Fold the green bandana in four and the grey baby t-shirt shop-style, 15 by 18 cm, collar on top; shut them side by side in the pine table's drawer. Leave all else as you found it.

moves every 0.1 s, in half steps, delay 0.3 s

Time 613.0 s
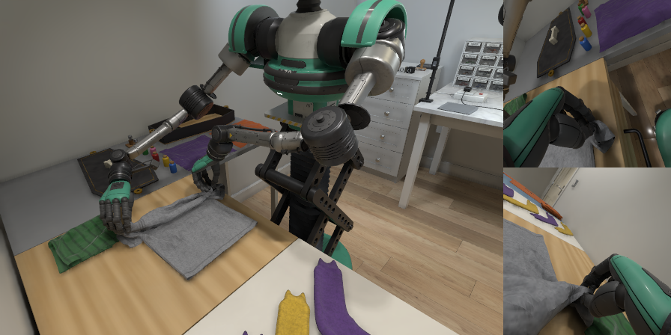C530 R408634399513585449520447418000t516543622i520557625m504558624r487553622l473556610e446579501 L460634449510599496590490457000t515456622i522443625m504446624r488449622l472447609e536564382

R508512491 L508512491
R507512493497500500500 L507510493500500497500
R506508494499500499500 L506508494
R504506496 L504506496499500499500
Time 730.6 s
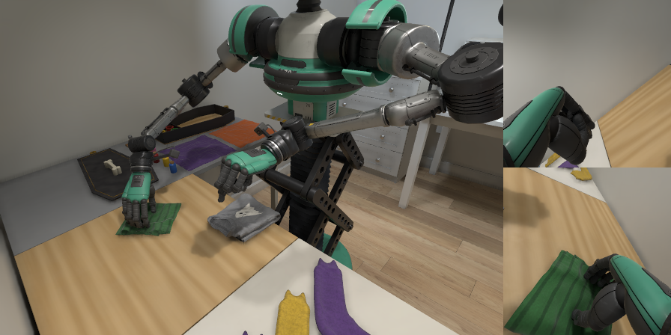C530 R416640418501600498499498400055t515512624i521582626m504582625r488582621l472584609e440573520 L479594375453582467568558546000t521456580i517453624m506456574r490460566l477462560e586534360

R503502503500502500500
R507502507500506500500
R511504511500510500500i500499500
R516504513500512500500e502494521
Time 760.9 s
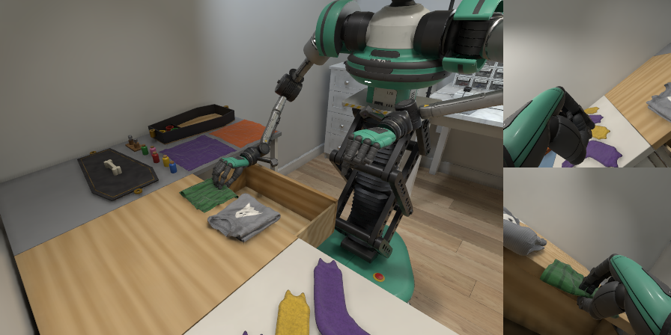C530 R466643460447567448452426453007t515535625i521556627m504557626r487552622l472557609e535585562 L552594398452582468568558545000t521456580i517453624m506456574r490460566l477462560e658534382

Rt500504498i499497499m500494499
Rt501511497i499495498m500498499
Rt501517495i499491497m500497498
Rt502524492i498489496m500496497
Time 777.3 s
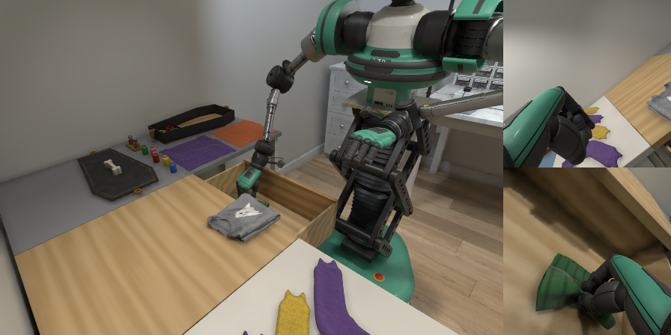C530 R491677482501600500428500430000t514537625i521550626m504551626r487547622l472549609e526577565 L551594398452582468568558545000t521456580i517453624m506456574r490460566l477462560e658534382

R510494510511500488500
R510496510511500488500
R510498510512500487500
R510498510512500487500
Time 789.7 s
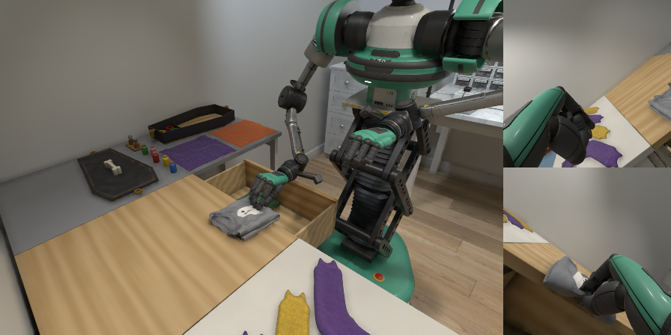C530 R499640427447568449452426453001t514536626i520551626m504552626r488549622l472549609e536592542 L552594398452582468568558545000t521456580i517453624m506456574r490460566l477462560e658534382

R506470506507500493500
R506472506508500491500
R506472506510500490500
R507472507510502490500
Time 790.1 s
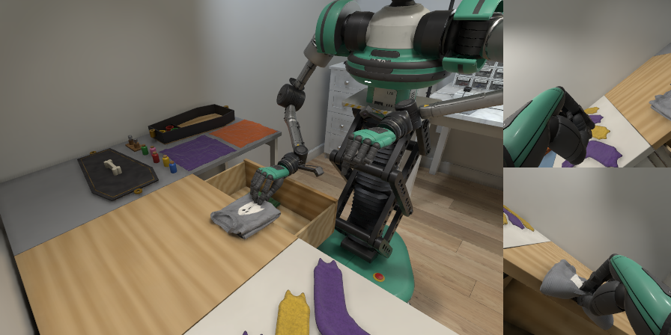C530 R501636428450572451449430450001t514536626i520551626m504552626r488547621l472549609e535591545 L551594398452582468568558545000t521456580i517453624m506456574r490460566l477462560e658534382

R509472505508500491500
R509472505508500491500
R507472507508500491500
R509472505510500490500
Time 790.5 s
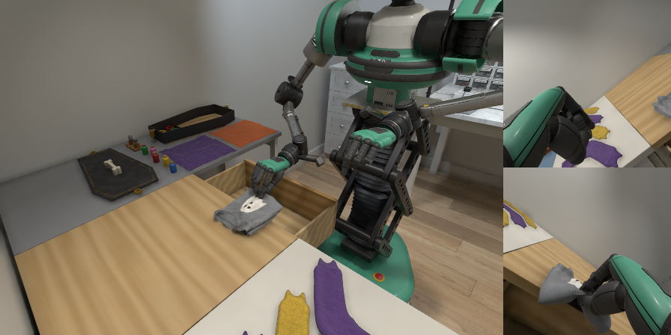C530 R502630429455578456444437446001t514536626i520551626m504552626r488547621l472549609e533589547 L551594398452582468568558545000t521456580i517453624m506456574r490460566l477462560e658534382

R509472505510500490500
R507472507510500490500
R509472508510500490500
R509472508511500488500
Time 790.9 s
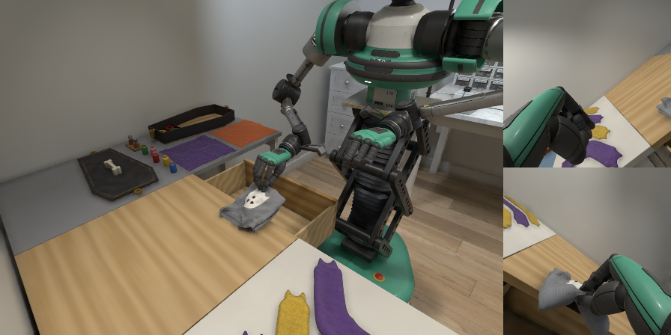C530 R504625431461584462440446441001t514536626i520551626m504552626r488547621l472549609e530587549 L551594398452582468568558545000t521456580i517453624m506456574r490460566l477462560e658534382

R509472505512500487500
R509474505512502487500
R509474505512502487500
R509474505512500487500
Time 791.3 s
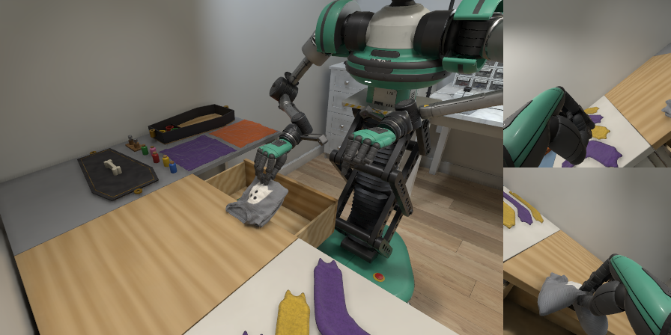C530 R506620432467588467437453438000t514536626i520551626m504551626r488547621l472549609e528585549 L551594398452582468568558545000t521456580i517453624m506456574r490460566l477462560e658534382

R507474507512500487500t503527489
R507474507511500488500
R507478507510500490500
R506484503507500493500e487490490
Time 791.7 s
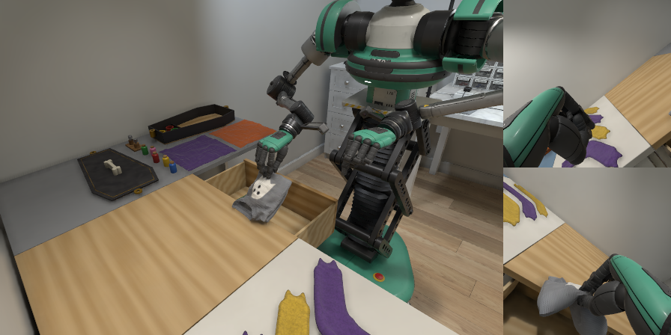C530 R508615434475594475433465435000t514536626i520551626m504551626r488547621l472549609e525583547 L551594398452582468568558545000t521456580i517453624m506456574r490460566l477462560e658534382

R506490503506500494500
hold
hold
R500498500
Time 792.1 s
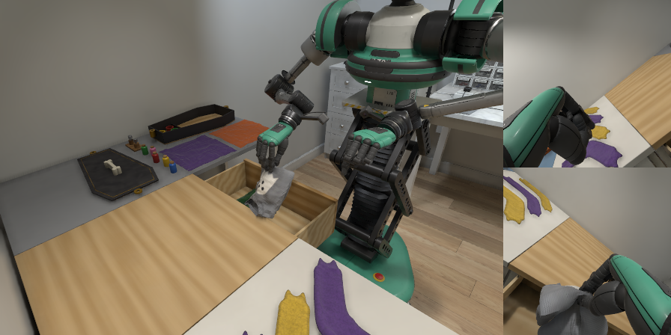C530 R510611435481597482431474433000t514536626i520551626m504551626r488547621l472549609e523582546 L551594398452582468568558545000t521456580i517453624m506456574r490460566l477462560e658534382

hold
hold
hold
hold
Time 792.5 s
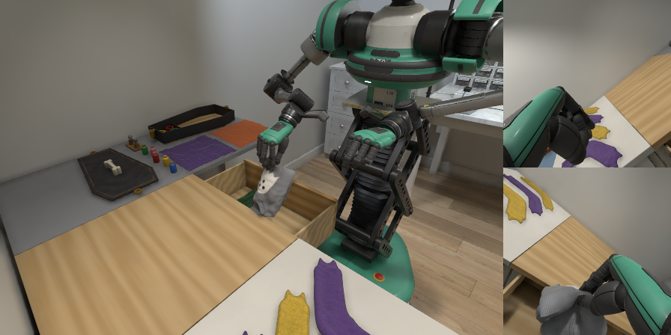C530 R510610436483597483430476432000t514536626i520551626m504551626r488547621l472549609e522581545 L551594398452582468568558545000t521456580i517453624m506456574r490460566l477462560e658534382

hold
hold
hold
hold
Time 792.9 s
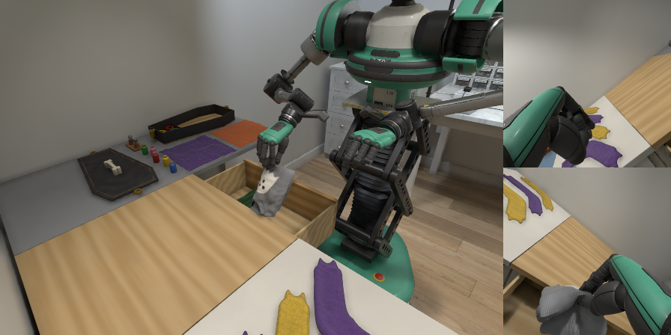C530 R510610436483597483431476432000t514536626i520551626m504551626r488547621l472549609e522581545 L551594398452582468568558545000t521456580i517453624m506456574r490460566l477462560e658534382

hold
hold
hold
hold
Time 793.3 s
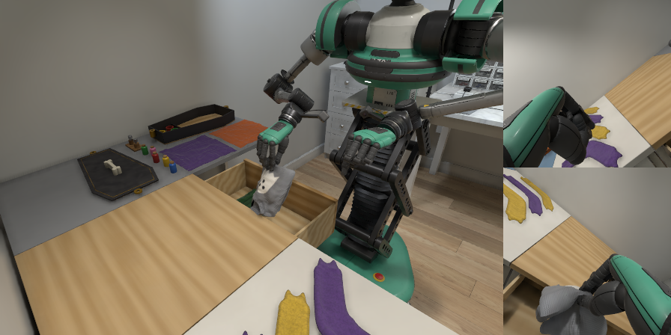C530 R510610436483597483431476432000t514536626i520551626m504551626r488547621l472549609e522581545 L551594398452582468568558545000t521456580i517453624m506456574r490460566l477462560e658534382

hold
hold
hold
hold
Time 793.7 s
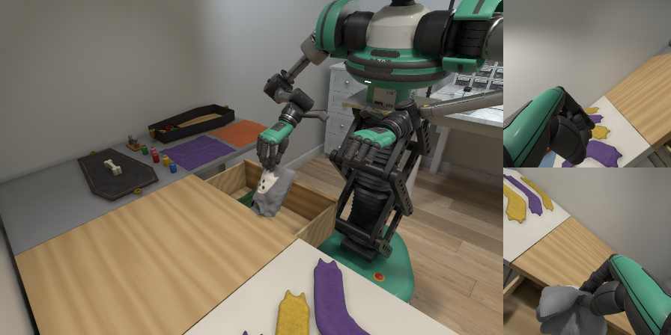C530 R510610436483597483431476432000t514536626i520551626m504551626r488547621l472549609e522581545 L551594398452582468568558545000t521456580i517453624m506456574r490460566l477462560e658534382

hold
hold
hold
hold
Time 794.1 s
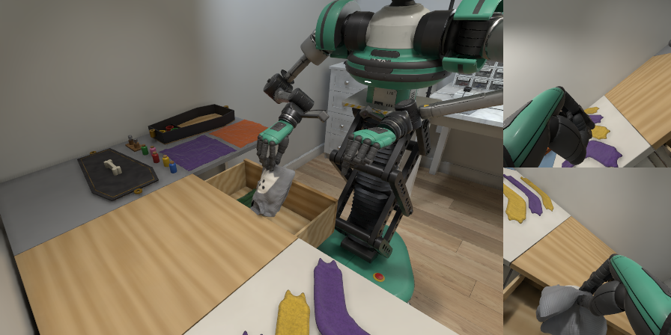C530 R510610436483597483431476432000t514536626i520551626m504551626r488547621l472549609e522581545 L551594398452582468568558545000t521456580i517453624m506456574r490460566l477462560e658534382

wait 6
R501500501503500497500
R503500503504500496500
R504500504507500493500
R506502506508500491500
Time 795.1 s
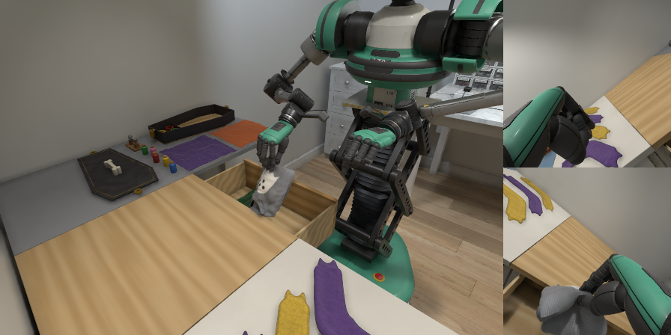C530 R510610436483597483430476432000t514536626i520551626m504551626r488547621l472549609e522581545 L551594398452582468568558545000t521456580i517453624m506456574r490460566l477462560e658534382

R506504506511500488500
R506506506512500487500
R503508506512500487500
R501508504512500487500
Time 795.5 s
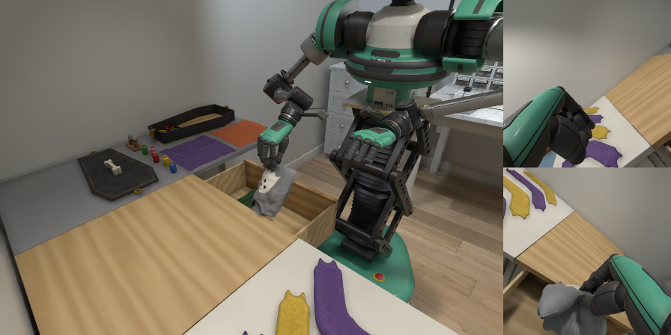C530 R511611437488598488429483431000t514536626i520551626m504551626r488547621l472549609e522581544 L551594398452582468568558545000t521456580i517453624m506456574r490460566l477462560e658534382

R500510500512500487500
R499510499512500487500
R499514499514500486500
R499514499514500486500
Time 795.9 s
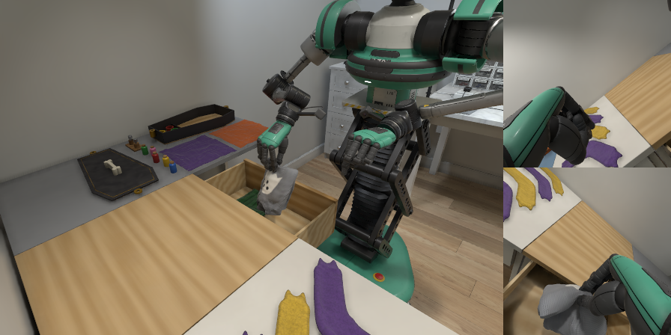C530 R512613438497600496429495430000t514535626i520551626m504551626r488547621l472549609e521581542 L551594398452582468568558545000t521456580i517453624m506456574r490460566l477462560e658534382

R497518497512500487500
R496520496512500487500
R494522494512500487500
R494522494512500487500
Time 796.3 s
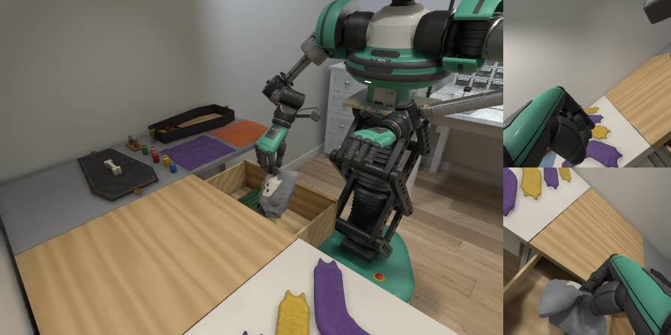C530 R512616438506600506429509430000t514535626i520550626m504551625r488547621l472549609e521581537 L551594398452582468568558545000t521456580i517453624m506456574r490460566l477462560e658534382

R491526495512500487500
R491526492512500487500
R491524492511500488500
R493524493510500490500
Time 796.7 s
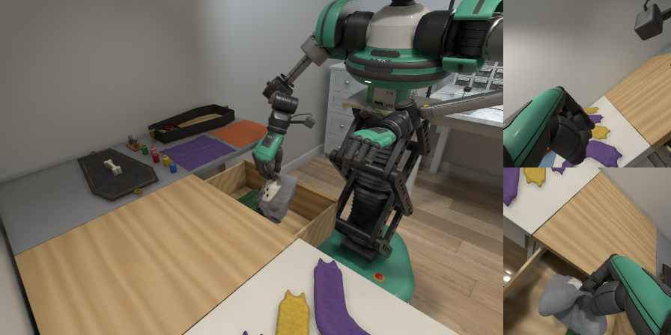C530 R512620437515598515430521432000t514535626i520550625m504551625r488547621l472549609e521581532 L551594398452582468568558545000t521456580i517453624m506456574r490460566l477462560e658534382

R494518494507502493500
R497512494506500494500
R497506497
hold
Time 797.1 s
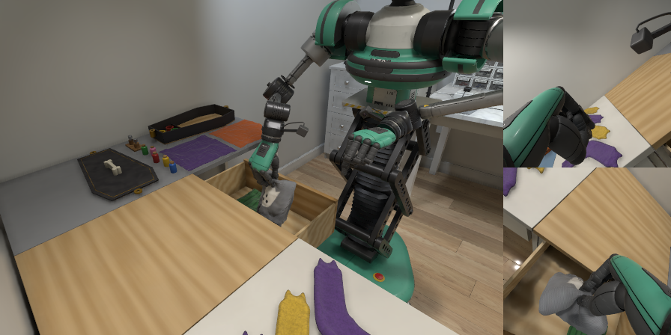C530 R510625436523595522432532434000t514535626i520550625m504550625r488547621l472549609e521581527 L551594397452582468568558545000t521456580i517453624m506456574r490460566l477462560e658534382

hold
hold
hold
hold
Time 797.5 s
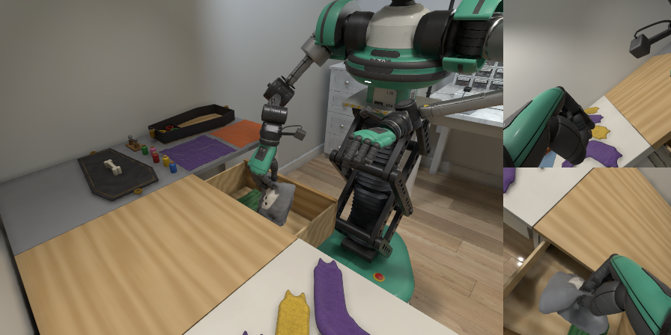C530 R510627435525594524433534434000t514535626i520550625m504550625r488547621l472549609e521581525 L551594398452582468568558545000t521456580i517453624m506456574r490460566l477462560e658534382

hold
hold
hold
hold
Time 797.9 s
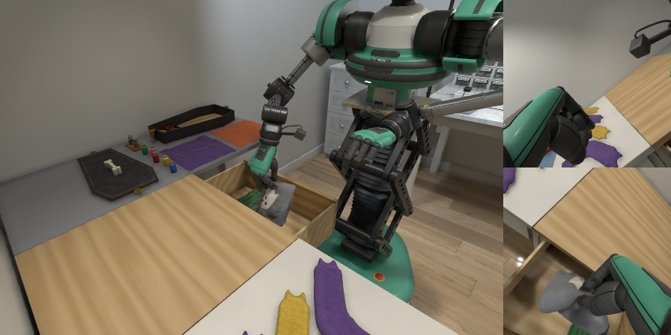C530 R510627435525594524433534434000t514535626i520550625m504550625r488547621l472549609e521581525 L551594398452582468568558545000t521456580i517453624m506456574r490460566l477462560e658534382

hold
hold
hold
hold
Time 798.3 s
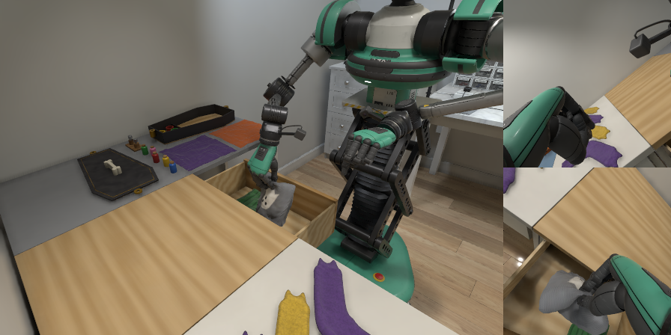C530 R510627435525594524433534434000t514535626i520550625m504550625r488547621l472549609e521581525 L551594398452582468568558545000t521456580i517453624m506456574r490460566l477462560e658534382

hold
hold
hold
hold
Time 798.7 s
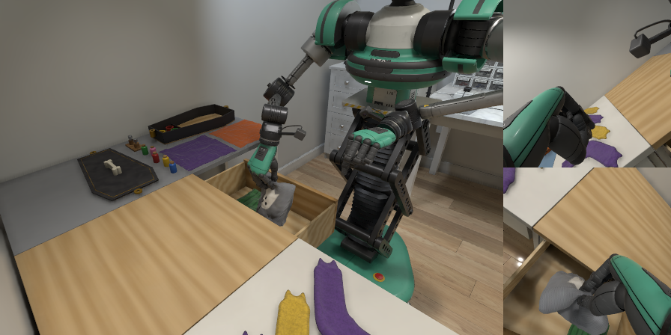C530 R510627435525594524433534434000t514535626i520550625m504550625r488547621l472549609e521581525 L551594398452582468568558545000t521456580i517453624m506456574r490460566l477462560e658534382

Lt500499507i499490503m500500505r500500501
Lt498507527i498475505m499495523r500501513l501501505
Lt496530542i501456503m498472544r499493537l501499526
Lt495553534i503458499m498449543r497456552l497475546
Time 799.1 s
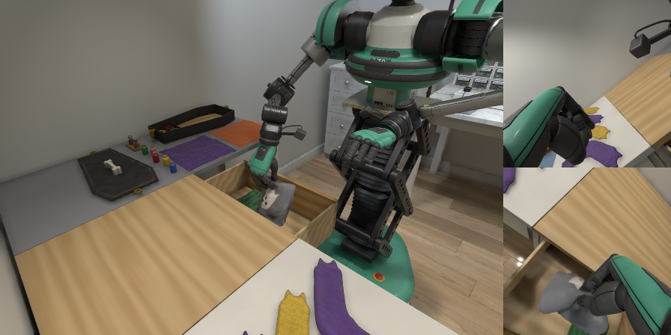C530 R510627435525594524433534434000t514535626i520550625m504550625r488547621l472549609e521581525 L551594398452582468568558545000t521456581i517453624m506456574r490460566l477462560e658534382

Lt497547515i504469496m499450525r498439540l491443538
Li502483496m500468506r499449516l492439514
Lt499511498i502492498m500483500l497459495
Lr500488498l502484494
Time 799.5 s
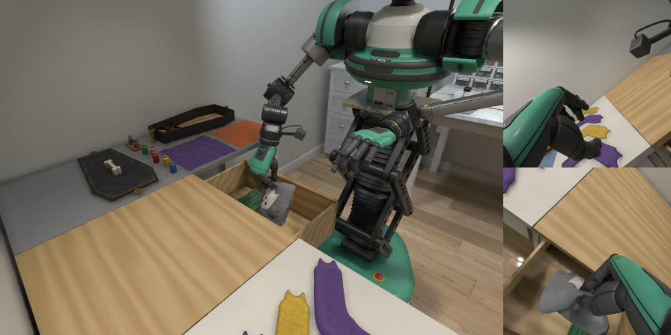C530 R510627435525594524433534434000t514535626i520550625m504550625r488547621l472549609e521581525 L551594398452582468568558545066t516494625i518406627m504419624r488436617l475450601e658534382

Ll502495497
Lr500495499
hold
hold
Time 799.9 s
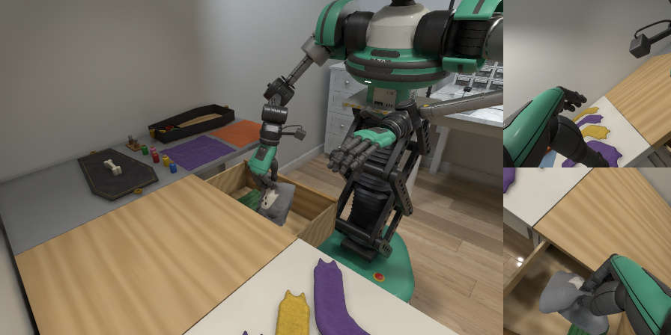C530 R510627435525594524433534434000t514535626i520550625m504550625r488547621l472549609e521581525 L551594398452582468568558545096t515512623i521395624m504395626r488396622l471396603e658534382

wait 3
R501498501500502500500 L497502506503500500500t500491502i500505501m500504500r500505500l500503502
R500500503499502501500 L492506511507500501500
R499500504496504501500 L485510519513500501500t500493501i500504500m500504500r500504500
R497500506493504502500 L482514524517500500500m500504500r500504500
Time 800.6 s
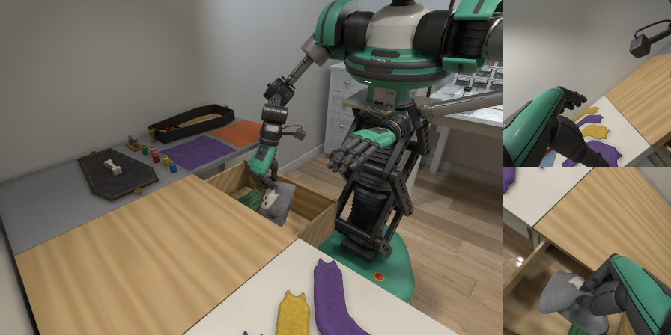C530 R510627435525594524433534434000t514535626i520550625m504550625r488547621l472549609e521581525 L551594398452582468568558545096t515512623i521395625m504394626r488394622l472399604e658534382

R496500507492506500500 L479518530521498501500m500504500r500504500
R496500507492506500500 L475520534524498501500i501496498m500504500l500499499
R496500507493506502500 L474522533524498501500i501496498e465510499
R496500507493506502500 L474522533524500501500i500496498l500497499e466508501
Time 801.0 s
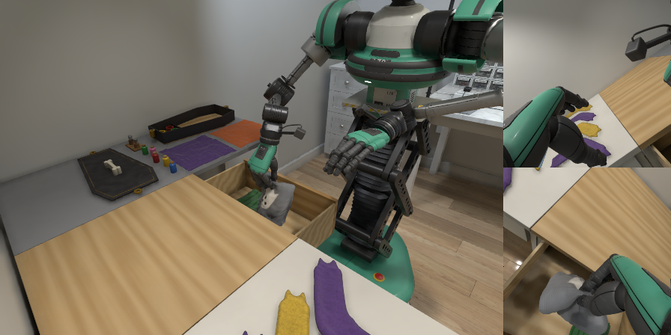C530 R509627436524595520431531435000t514535626i520550625m504550625r488547621l472549609e522581527 L549596402452584476568553550086t515503625i520405627m504400625r488400622l472402606e655535381

R496498507490506502500 L475524532526500502500t500497500i500493498l500500501
R497498506490506502500 L474524530526498502500t500491501i500496499m500502500
R499500507493506502500 L476526527526498502500t500501500i500496498m500500499l500499500
R499500507493506502500 L476526527524498504500m500499500l499500500
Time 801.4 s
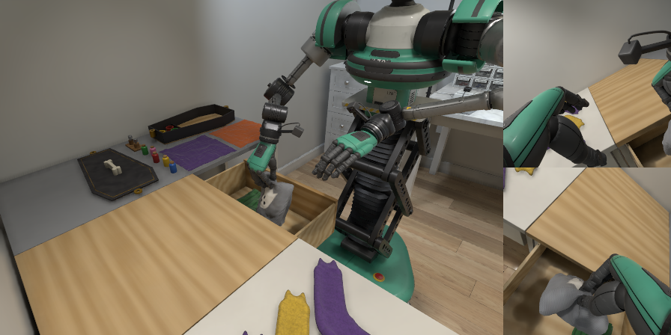C530 R508627437524596513428527436000t514535626i520550625m504550625r488547621l472549609e522582531 L543601409451587490567544559084t515503625i521405627m504403625r488402622l472400605e648538381

R497500506493506502500 L478528526526498505500m500499500
R497498506493506502500 L478528526524500507500l500501501e480520506
R497498506493506502500 L476528525524500507500
R499500504493506502500 L476530525524498507500
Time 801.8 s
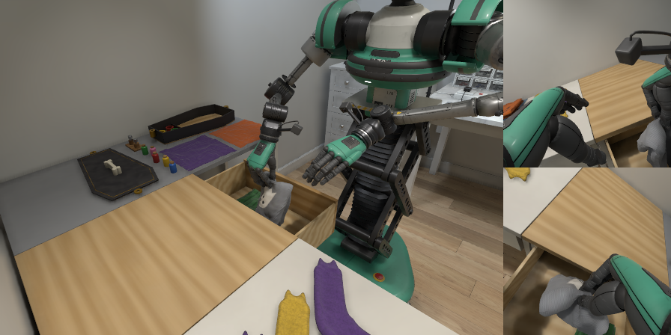C530 R508627438524597507425523438000t514535626i520550625m504550625r488547621l472549609e523583535 L538606415450586505565534567084t515502625i520404627m504403625r488402622l472402605e643542382

R499500504494506500500 L478530523524498507500t500495501i500494499m500502500
R497500506496506501500 L479530522524498507500t500488501i500498499m500504500
R497498506494506503500 L479532522524498507500t501482501i500503501m500505500
R499498504493506502500e499496516 L479532522524498507500t500505499i500498499m500498500
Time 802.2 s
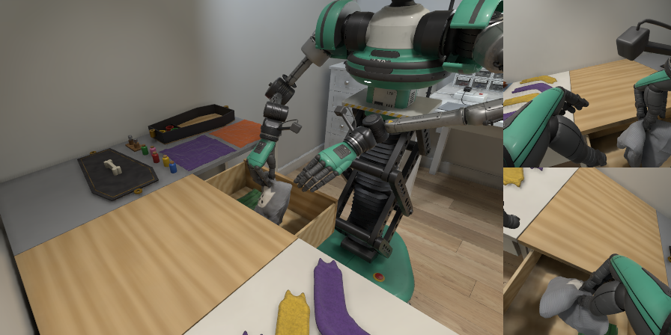C530 R507627439523597501422519440000t514535626i520550625m504551625r488547621l472549609e524583538 L533612421446582519563525573084t515503625i520404627m504403625r488402622l472404606e640547384

R499500504493504502500 L482532519523498505500t500509499i500497499m500497500
R499500504496504501500 L485526516518500504500t500512498i501497498
R500500503497504500500 L489520512514500503500t500505499i500502499m500499500
R501498501497502500500 L492514506509498503500
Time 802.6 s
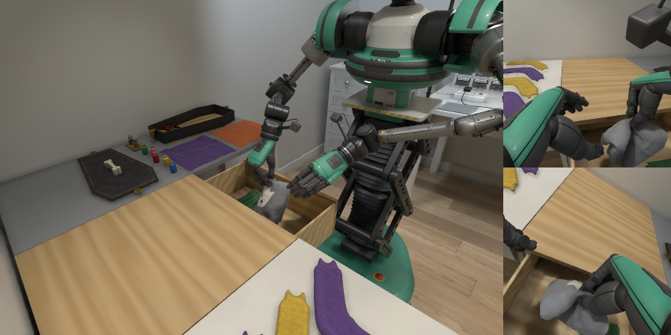C530 R507627440522597496419516443000t514536626i520550625m504551625r488547621l472549609e524584541 L529618426442575532562515577076t515495626i520402626m504405625r488402622l472404606e637553386

L496508504506498503500
L499502501
hold
hold
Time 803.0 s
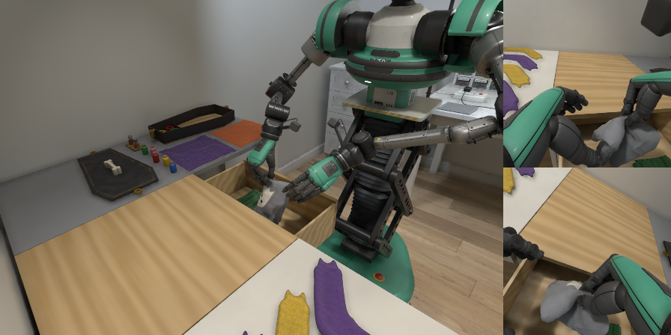C530 R507627440521597493418514444000t514536626i520550626m504551625r488547621l472549609e524583542 L526622428441571538561509579085t515503624i521403625m504404625r488402622l472404606e636558388

hold
hold
hold
hold
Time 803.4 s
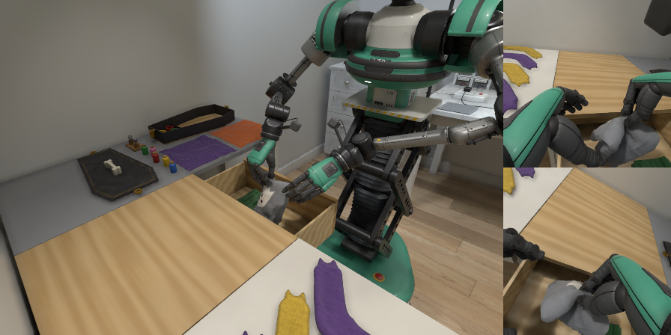C530 R507627440521597493418514444000t514536626i520550626m504551625r488547621l472549609e524583543 L526622428440570538561509579085t515503624i521403625m504404625r488402622l472404606e636558388

hold
hold
hold
hold
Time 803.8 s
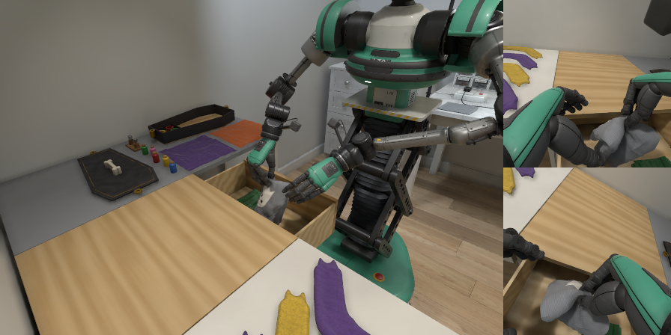C530 R507627440521597493418514444000t514536626i520550626m504551625r488547621l472549609e524583543 L526622428440570538561509579085t515503624i521403625m504404625r488402622l472404606e636558388

hold
hold
hold
hold
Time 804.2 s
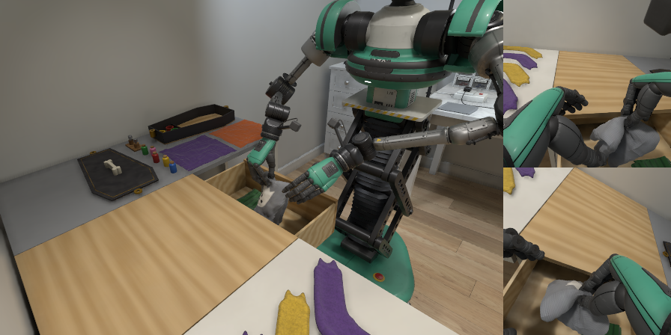C530 R507627440521597493418514444000t514536626i520550626m504551625r488547621l472549609e524583543 L526622428440570538561509579085t515503624i521403625m504404625r488402622l472404606e636558388

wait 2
L499502501
L494506503e489498500
L490510507
L487514507
L485516510
L483518512
